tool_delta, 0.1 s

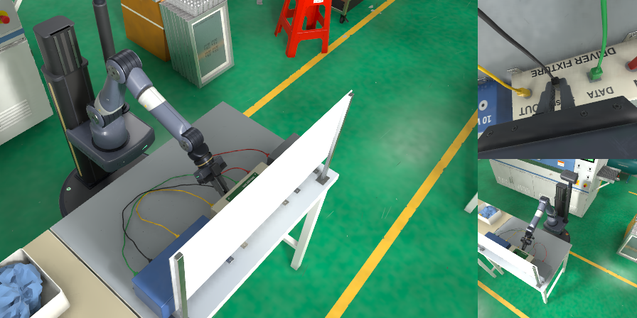R 25 1278 930, 55 69 -46, 64 0 76, 12. Base. Camera 1345, 5 76 65, 100 -6 0

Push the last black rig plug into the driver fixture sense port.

R495500505500499500488 B500500500
